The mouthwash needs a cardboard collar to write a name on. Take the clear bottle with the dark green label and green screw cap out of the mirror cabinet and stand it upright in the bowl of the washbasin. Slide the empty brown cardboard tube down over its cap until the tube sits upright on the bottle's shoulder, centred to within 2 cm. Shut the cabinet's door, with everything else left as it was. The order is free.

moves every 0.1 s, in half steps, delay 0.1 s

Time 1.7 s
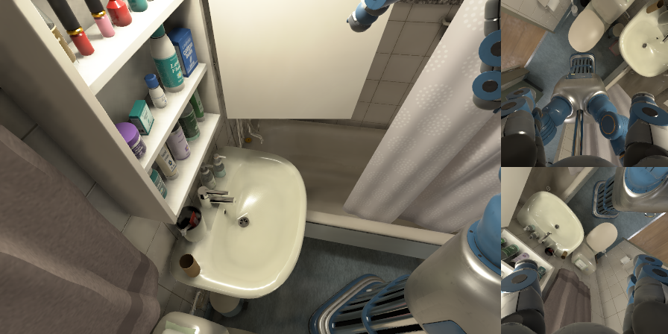C554 R538528305500600500552500415115t500428616i515570617m485570617e609500318 L570531234499600500448500585114t500572616i515429617m485429617e643498217

hold
R493508507499500506500t500505500i500494500m500494500
R484522516501502512500t500511500i500488500m500488500
R473538527502506520500t500511500i500489500m500489500
R460550538503506530500t500510499i500490499m500490499
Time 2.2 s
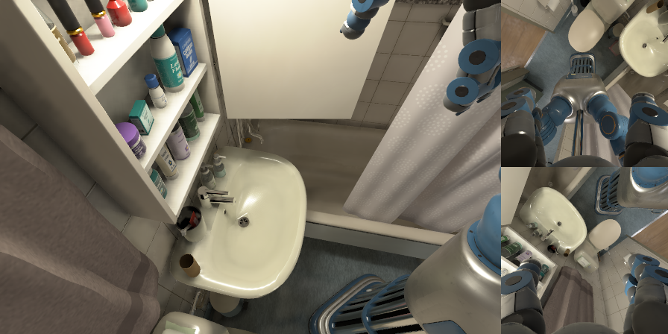C554 R533534309488599501549506413098t500439617i515559618m485559618e612499318 L570531234499600500448500586114t500572616i515429617m485429617e643498217

R455558544502506536500t500510499i500490499m500490499
R453562545502508536500t500511500i500489500m500489500
R453562545502508538500t500511500i500488500m500488500
R451562545502508538500t500512500i500488500m500488500
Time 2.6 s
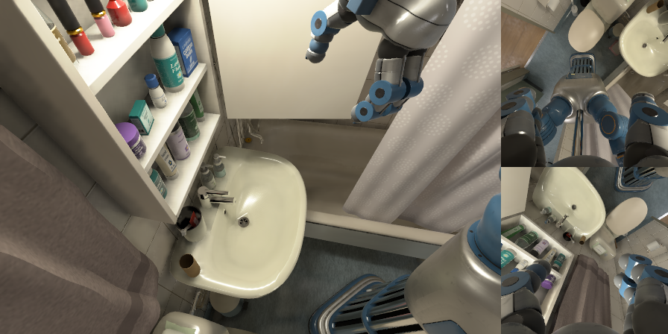C554 R522548319462592504541520411074t500451616i515547618m485547618e620500319 L570531234499600500448500586114t500572616i515429617m485429617e643498217

R451562545502508538500t500511500i500488500m500488500
R451564547502508538500t500501500i500499500m500499500
R453564549502508538500t500507499i500494499m500494499
R451566549502510538500t500503500i500497500m500497500
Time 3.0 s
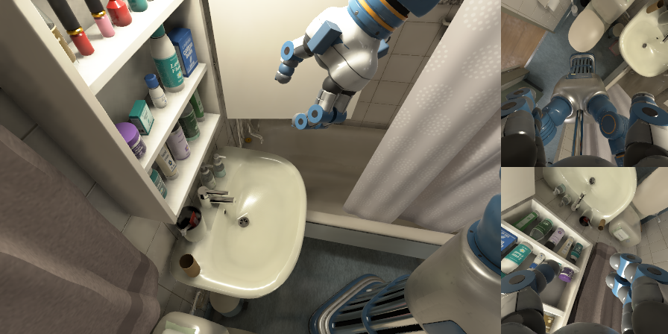C554 R513560328441581507530530410062t500457616i515541617m485541617e620500319 L570531234499600500448500586114t500572616i515429617m485429617e643498217

R450568551500510538500t500505500i500496500m500496500
R448570555496510536500t500507499i500494499m500494499
R448570559494510536500t500515496i500488497m500488497
R449572563492512535500t500504499i500497499m500497499
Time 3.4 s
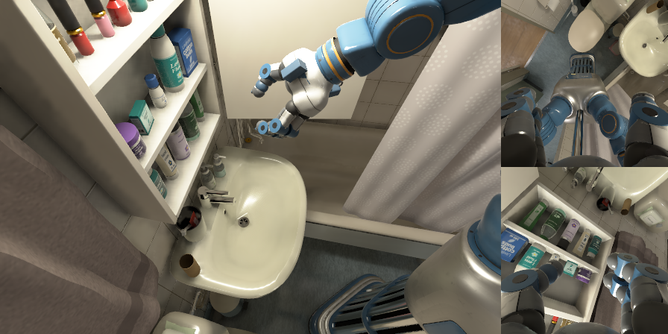C554 R500577341421560511512534407041t500468614i515532616m485532616e608501322 L570531234499600500448500586114t500572616i515429617m485429617e643498217

R449572565490514535500t500496501i500503501m500503501
R451570567487514531500
R452568571481514528500
R456568574475514524500
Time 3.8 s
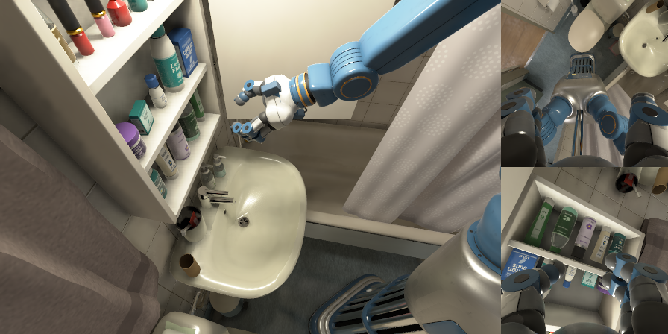C554 R489592356411543514496523403051t500463616i515536617m485536617e585507326 L570531234499600500448500586114t500572616i515429617m485429617e643498217

R460568574472512521500
R462564572472512519500
R467554561476512516500
R477538544483508512500
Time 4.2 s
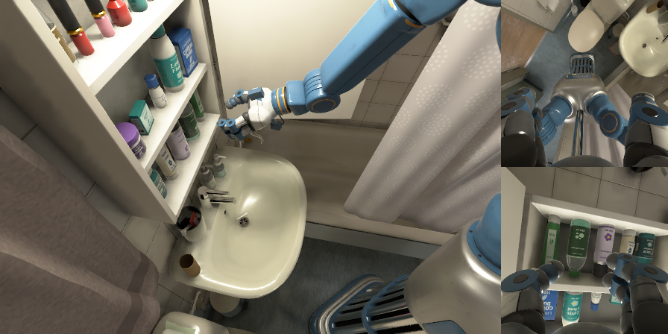C554 R482604369407535514487505401052t500462616i515536617m485536617e565521332 L570531234499600500448500586114t500572616i515429617m485429617e643498217

R487522525491504507500
hold
hold
hold
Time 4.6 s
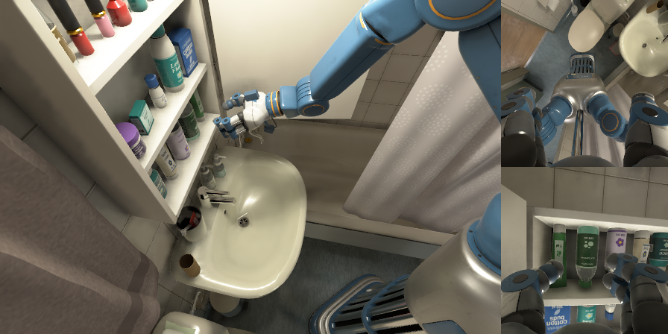C554 R481607372407533514485500401052t500462616i515536617m485536617e562525334 L570531234499600500448500586114t500572616i515429617m485429617e643498217

R496498502
R478494502
R460490500
R448488500500502502500
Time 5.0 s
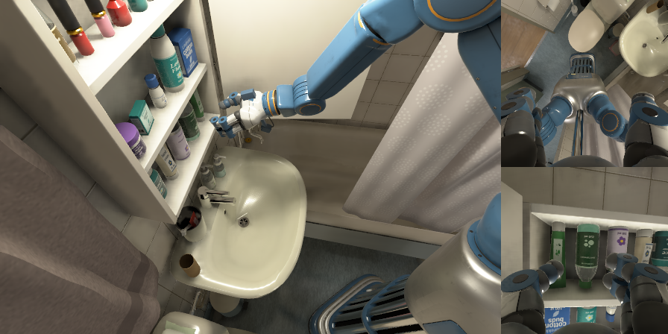C554 R476606372407533514485500401052t500462616i515536617m485536617e561525333 L570531234499600500448500586114t500572616i515429617m485429617e643498217

R445488502
R451492503
R461494504
R465496504
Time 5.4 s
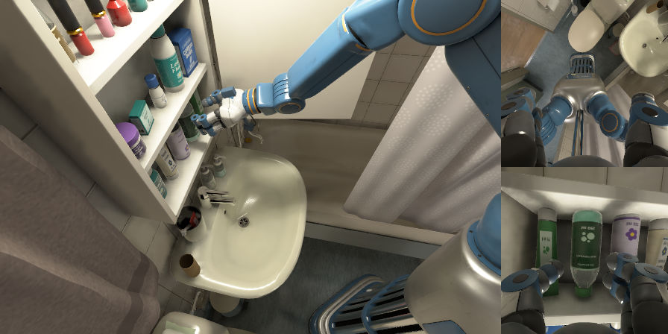C554 R465604372406532515485500401052t500462616i515536617m485536617e557529333 L570531234499600500448500586114t500572616i515429617m485429617e643498217

R467496505
R467500505
R471500505
R483500504
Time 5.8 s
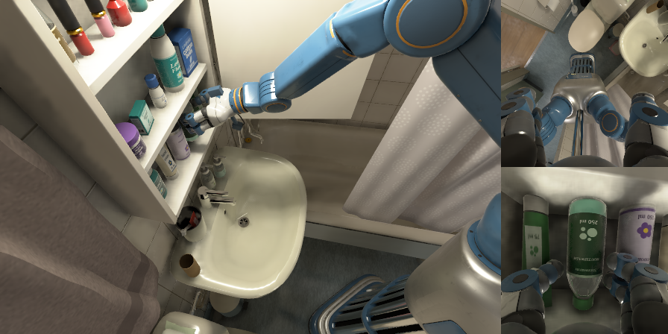C554 R458604373406532515485500401052t500462616i515536617m485536617e554532333 L570531234499600500448500586114t500572616i515429617m485429617e643498217

hold
R502498500
hold
hold
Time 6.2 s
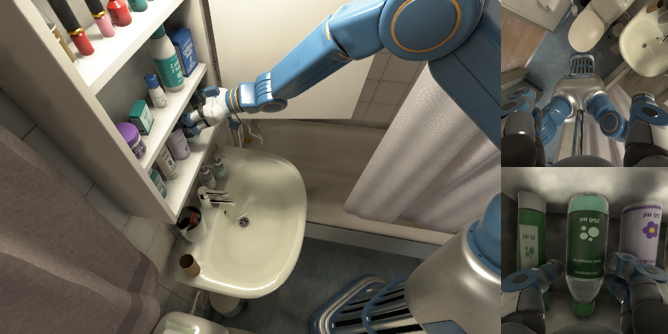C554 R458604373406532515485500401052t500462616i515536617m485537617e553533333 L570531234499600500448500586114t500572616i515429617m485429617e643498217

hold
Rt500505500i500495500m500495500
hold
Rt500505500i500495500m500499500
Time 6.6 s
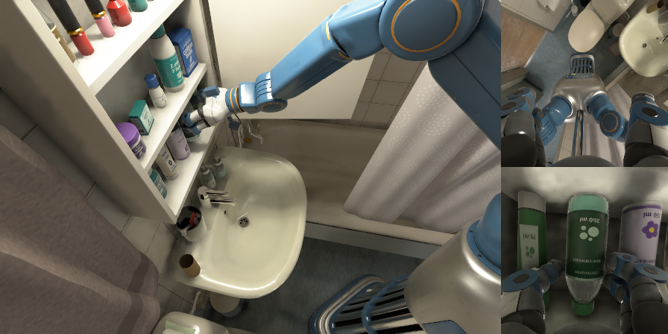C554 R457604373406532515485500401046t500465616i515533617m485534618e553533333 L570531234499600500448500586114t500572616i515429617m485429617e643498217

Rt500501500i500495500m500501500
Rt500501500i500499500m500498500
Rt500506498i500496498m500494498
Rt500510496i500493497m500490497
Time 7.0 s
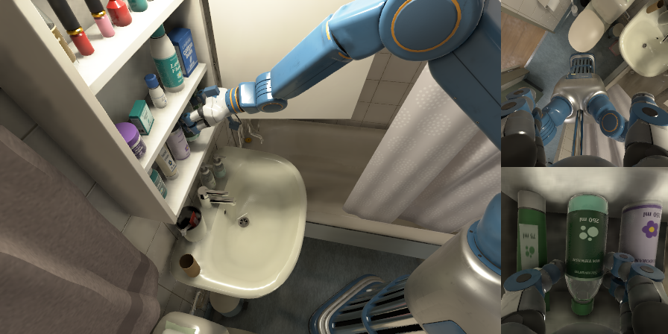C554 R457604373406532515485500401045t500466616i515532618m485534618e553533333 L570531234499600500448500586114t500572616i515429617m485429617e643498217

Rt500513495i500490496m500489496
R504496498i500491497m500489497
R512492497
R527490495
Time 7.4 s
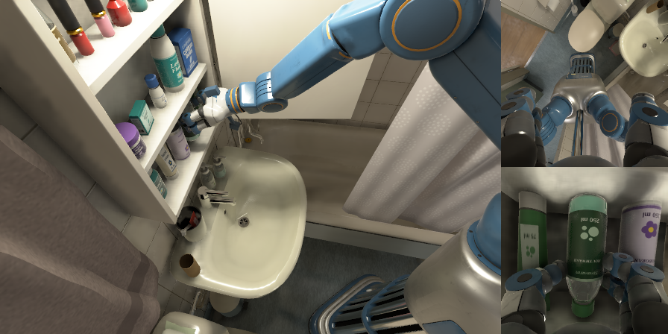C554 R459603373406532515484500401040t500469615i515530616m485533617e554532332 L570531234499600500448500586114t500572616i515429617m485429617e643498217

R545494489t500510497
R562498484i500492498m500490497
R574498482
R581500480
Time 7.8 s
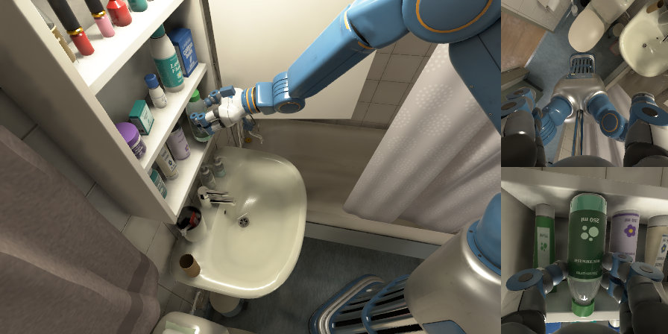C554 R473603370406532515484500401039t500470615i516530617m485532617e560525332 L570531234499600500448500586114t500572616i515429617m485429617e643498217

R581502478t500510497i499491498m500489497
R570504481
R554504488
R533502493
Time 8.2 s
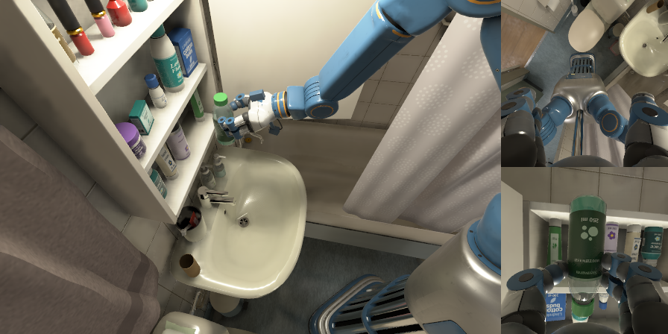C554 R487604366406532515484500401038t500469615i515529617m485531617e566520332 L570531234499600500448500586114t500572616i515429617m485429617e643498217

R512500497
hold
R500500500
hold
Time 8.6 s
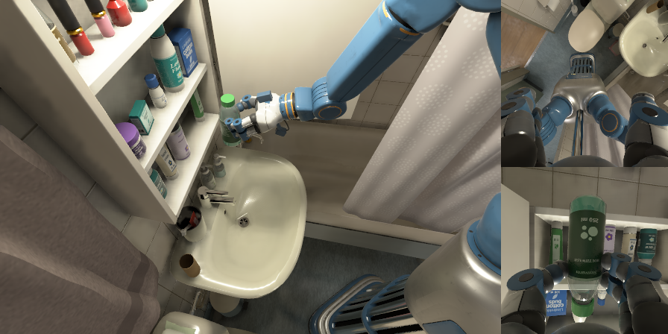C554 R488604366406532515484500401038t500469615i515529617m485531617e567519332 L570531234499600500448500586114t500572616i515429617m485429617e643498217

R502510498498502500500
R505530494498508500500
R507556489500516498500
R508580483500524498500
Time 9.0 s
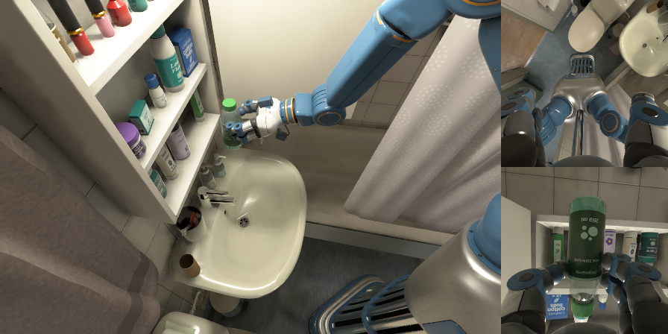C554 R489610365408533520478499402038t500469615i515529617m485531617e563522331 L570531234499600500448500586114t500572616i515429617m485429617e643498217

R510592481500526498500
R512598481500528498500
R512598481500530498500
R512598479500530498500e438582481
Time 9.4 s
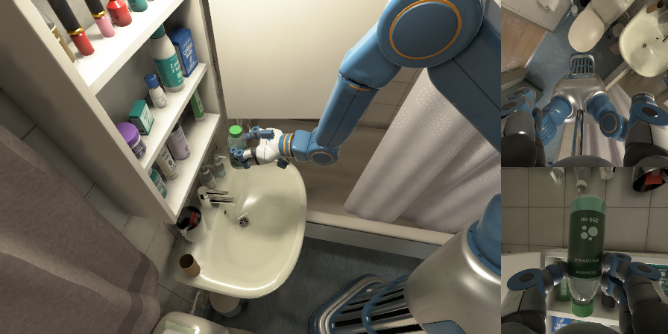C554 R491634360416535541456500410038t500469615i515529617m485531617e548537328 L570531234499600500448500586114t500572616i515429617m485429617e643498217

R512598481500528498500e444586482
R514598481500528498500e448590476
R512598481500528498500e455594473
R510598481500528498500e463596474
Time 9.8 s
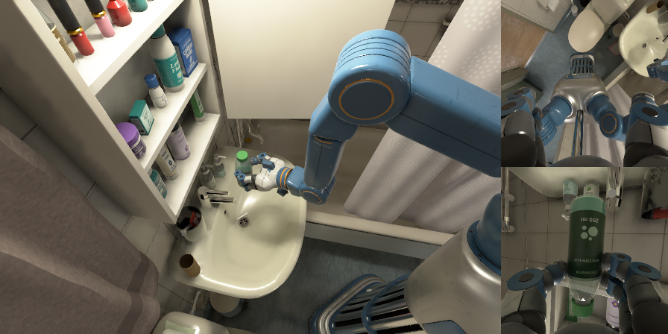C554 R493653357425536556440501420038t500470615i515529617m485531617e536557323 L570531234499600500448500586114t500572616i515429617m485429617e643499217

R510598481500528498500e470596477
R508598483500526500500i500491496m499490496
R505596486500522500500
R503592488498518498500
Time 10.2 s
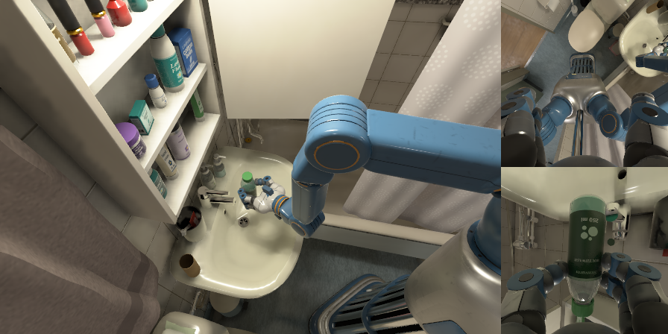C554 R495675353438536570426502433038t500469615i515529617m485531617e531578318 L570531234499600500448500586114t500572616i515429617m485429617e643498217

R501588490498514498500
R499584494500512500500e507586493
R494582497500508500500
R490580501
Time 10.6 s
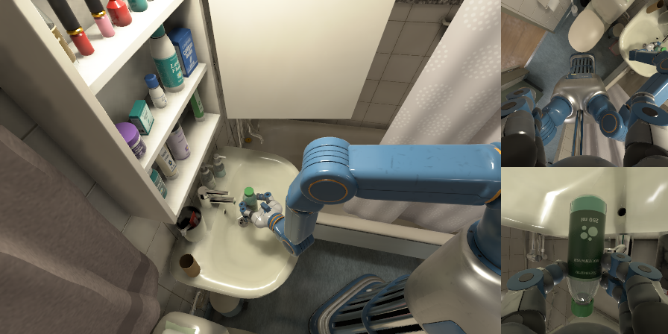C554 R494697352445536575420502440038t500469615i515528617m485531617e532598315 L570531234499600500448500586114t500572616i515429617m485429617e643499217

R486580501
R488576503500500500500
R490564503
R492546501
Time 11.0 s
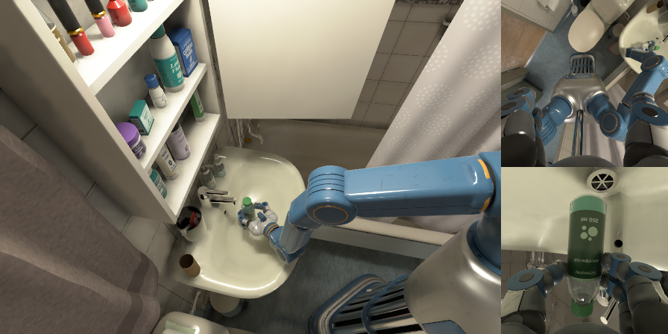C554 R491712353445536576419502441038t500469615i515528617m485531617e538616313 L570531234499600500448500586114t500572616i515429617m485429617e643499217

R496530502
R496524502
R496522502
R498520500
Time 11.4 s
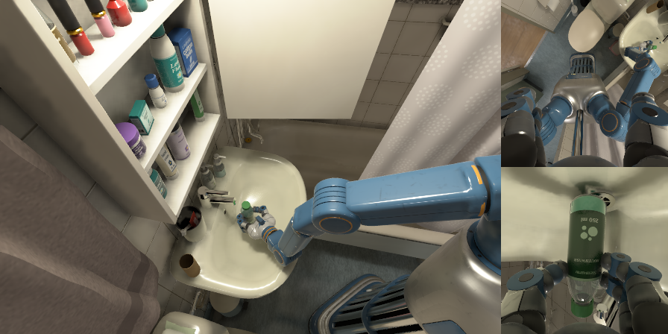C554 R490717353445537575420502441038t500469615i515528617m485531617e542623312 L570531234499600500448500586114t500572616i515429617m485429617e643499217

R498514500
hold
hold
hold
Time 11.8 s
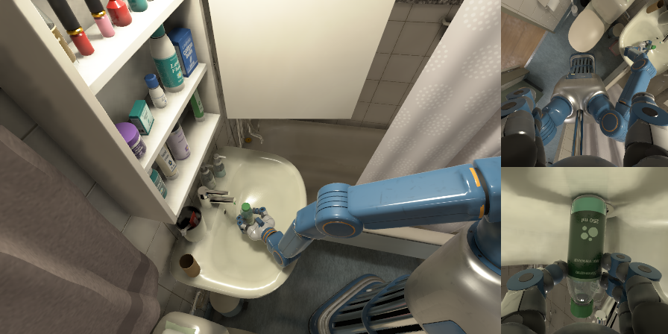C554 R490719353445536575420502440038t500469615i515528617m484531617e543626311 L570531234499600500448500586114t500572616i515429617m485429617e643499217

R500502500
hold
hold
Rt500506498i500496499m500495499
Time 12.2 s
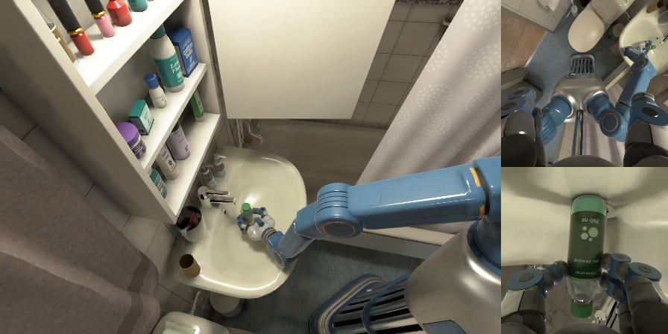C554 R490719353445536575420502440038t500469615i515528617m484530617e543626311 L570531234499600500448500586114t500572616i515429617m485429617e643499217

Rt500500499i500499500m500499500
Rt500499500i500501500m500501500
Rt500499500i500502500m500502500
Rt500499500i500502500m501502500
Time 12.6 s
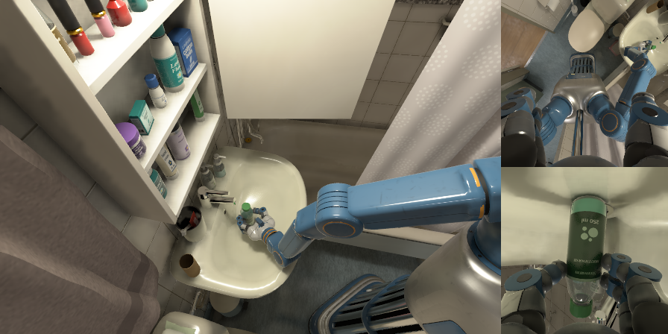C554 R490719353445536575420502440042t500467616i514530617m483533617e543626311 L570531234499600500448500586114t500572616i515429617m485429617e643499217

Rt500498500i500503500m501503500
Rt500493500i501509500m501507500
Rt500492500m501508500
Rt500494500i501506500m501505500
